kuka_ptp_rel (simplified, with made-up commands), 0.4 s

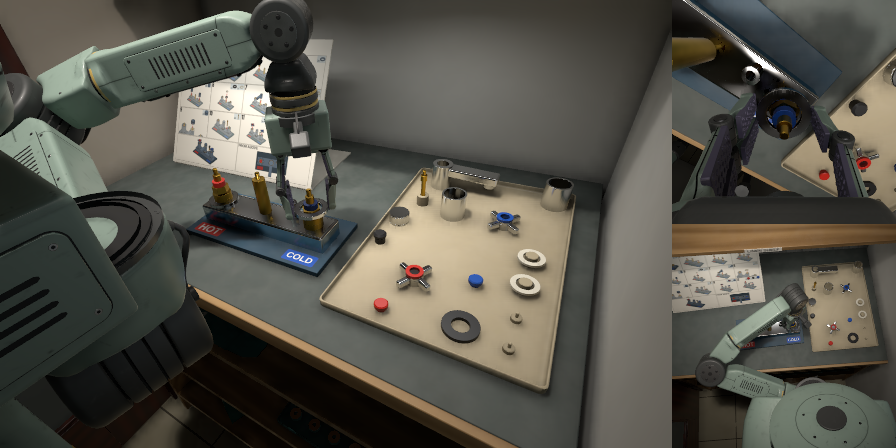R joints -82 105 63 130 61 100 81, 538 69 91, 0 0 -100, 70 -71 0, 54. Torso joints 582. Base. Camera 190 -288 403, 61 53 -59, 61 -79 -9

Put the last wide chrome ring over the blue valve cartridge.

PTP_REL {A1 -0.43, A2 -1.01, A3 3.02, A4 1.97, A5 2.57, A6 -2.20, A7 -0.18}
GRIP(48.0)
